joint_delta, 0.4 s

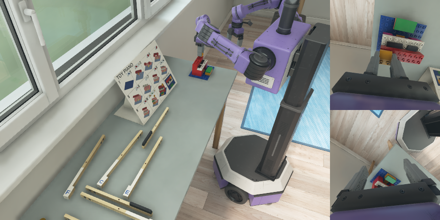R joints 110 65 76 134 -48 -105 40, 367 -197 901, 0 0 -100, -88 48 0, 94. L joints 103 -6 64 61 -38 -88 99, 534 -80 840, 0 0 -100, -22 98 0, 30. Torso joints 661. Base. Camera -242 1344 1763, 45 -60 -66, -80 -59 -1

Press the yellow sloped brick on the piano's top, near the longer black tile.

R499500500499500500499500 L493498492504484521497470 B500500500
